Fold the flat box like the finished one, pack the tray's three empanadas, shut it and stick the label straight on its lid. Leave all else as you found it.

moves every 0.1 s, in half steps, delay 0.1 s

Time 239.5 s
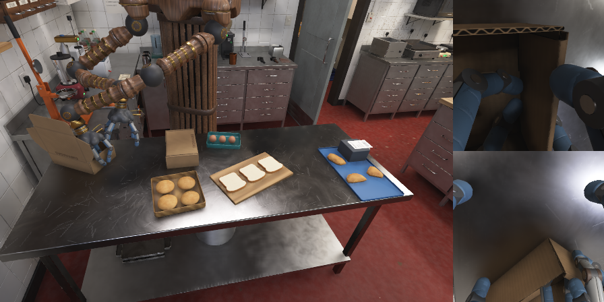C536 R363690534491596472469470410178t500402679i598500679m500600678r403500679e285622614 L350700497536593488584474548023t500521676i522500675m501478675r482500675e418598538

Rm500456503
Rm500471500 Lt500499500m499500500
Rm499481500 L505498502i499499500r501500499
R503512507m499485501
Rm499489501 Li498500500m499501500r502500500
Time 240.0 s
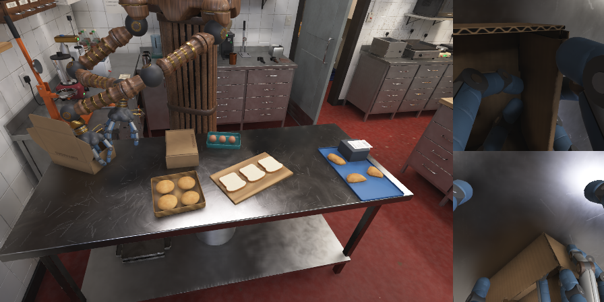C536 R362688533490594467469466411157t500402679i598500679m501579682r403500679e284622615 L350700497536593489584474548022t500520676i522500675m501479675r482500675e418598537

Rm499492501
R501518508516500496500m499495501 Lr502500500
R502530510525500493500m499498501 Lt500499500m499502500
R500540511531502491500m499499501 Li498500499
R498550510537502491500m499498502
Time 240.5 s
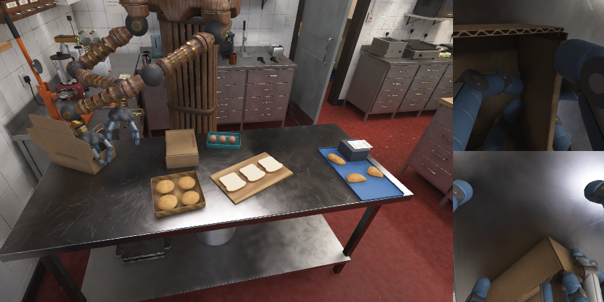C536 R363688535491595471469470410167t500402679i598500679m500588680r403500679e285622615 L351700497535593488584474548022t500520676i521499676m501478676r482500676e418598537

R496554506539500490500m499496503
R494554501m498494504
Rm499492505
hold
Rm501484507
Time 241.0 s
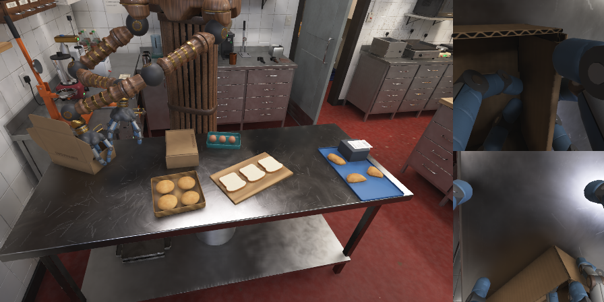C536 R365690538494597475468474409185t500402679i598500679m498606675r403500679e285623615 L350700497535593488584475548022t500519676i521499676m501478676r483501675e417598538

Rm501476508
Rm500469510
Rm500464510
Rm499460510
Rm499457510
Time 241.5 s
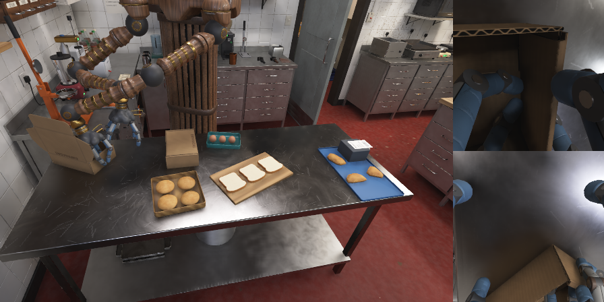C536 R364691536493597475469474409194t500402679i598500679m501615674r403500679e285623615 L350700497535593488584474548021t500519676i521500676m501479676r483501675e418598537

Rm498454510 Lt500494497i489500494m499511494r510499494
R494532502530502494500m498451509 Lt500485491i477500486m499523486r522499485
R494530502m497449508 L503498501t500481487i469500479m499530479r528499479
R495530504m497447507 Lt500483488m499530479
R496530506529502492500m496446506 Lt500492495i485501491m499515491r513498492
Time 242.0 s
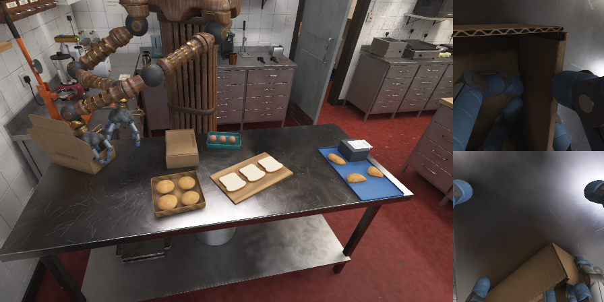C536 R363691535492596475469474409189t500402679i598500679m502610676r403500679e285623614 L351701497535593489584474547014t500515674i519499675m502481675r487502673e418598537

R497528508527502493500m496445505 Lt500502501i502502501m499498501r497499502
R498528510m496444505 Lt500503501i503502501m499496501r496499502
R499526509526502495500m495444504 L501494502t500503501i504501501m498496501r496499501
R500526511 L502494504t500503501i504501501m497495501r496499501
R500526511m495445503e507498480 Lt500504500i504501500m497495501r496499500
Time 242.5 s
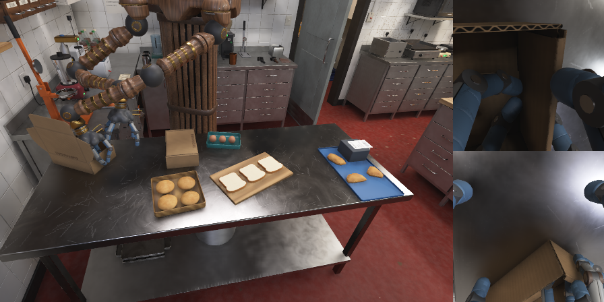C536 R363690534492596474469473409184t500402679i598500679m501605677r403500679e285622614 L351700496535593489584474548019t500518675i522499675m504479675r484502674e418598537

R500524511m495445502 Lt500504500i506502501m497494501
R500524511 L502496504t500504500m496494501
R498524512523502492500 Li506503501
R499522513 Lm495495502r499500500
R501522513
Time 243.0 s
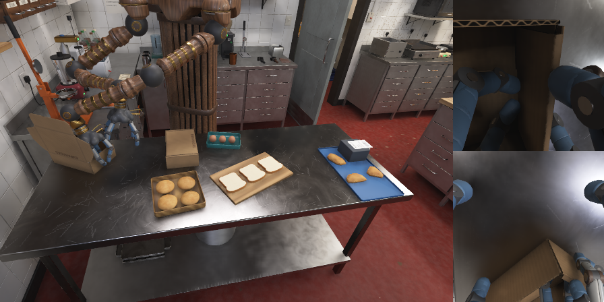C536 R363689534492596475470474408180t500402679i598500679m499602677r403500679e285621613 L351700496536593488584474548029t500523675i525499675m503475674r480501674e418598537

R502522510
R502522510 Li504503502m494496503
R501520513m498450502 Lt500499500
R501520513
R500520511 Lm493495503
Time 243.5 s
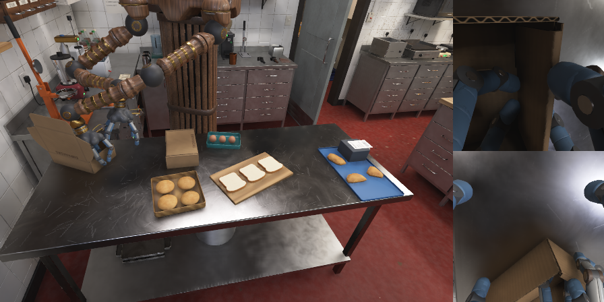C536 R362688534492597476469475408176t500402679i598500679m498597678r403500679e285621613 L350700497535593488584474548028t500523675i526499675m503475675r480501674e418597537

R502520510520502496500 Lt500499500i504503502
R501522508m500459501
R501522508m501462501 Lm493495502
R501522508m501465501
R501522508519502494500m501468502
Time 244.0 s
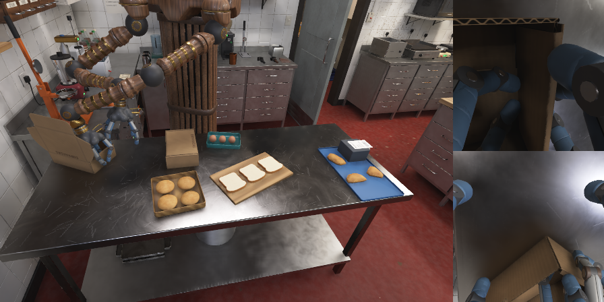C536 R362687535492597476469474409166t500402679i598500679m498587680r403500679e285621613 L350700497535593488584474548027t500522675i526499676m502475676r480501674e418597537

Rm501471502 Lm493494502
Rm501473502 Li504504502
Rm501475503 Lm492494502
Rm501477503
Rm501479503
R501522506m501480503
Rm501482503 Lm492494502
Rm501483503 L504496500
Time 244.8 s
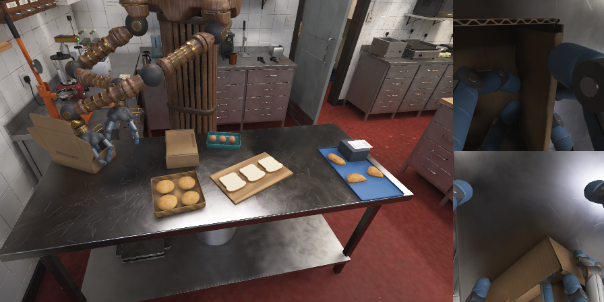C536 R362687535492597476468475409167t500402679i598500679m500589681r403500679e285621613 L350700497535593489584474548028t500522675i526499676m502475675r480501674e418598537

R502520504m501485502 Li505505502
Rm501487502
R500518504m502488502 Lm491494502
R500518504m502490502 L503496501i505506502
Rm502491502
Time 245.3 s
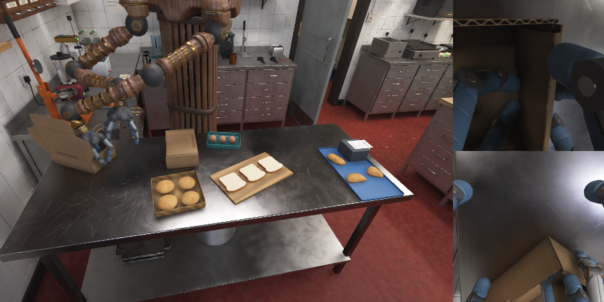C536 R362687535492597477468475409168t500402679i598500679m500590681r403500679e285621613 L350700497535593489584474548028t500522675i526499676m502474676r480501674e418597537

Rm501493502 Li505507502
R501516502m501495501
Rm501496501 L503494501m491495502
R501514502m501497501
Rm501497501
Rm501497501 L503496503i503506501m493497501
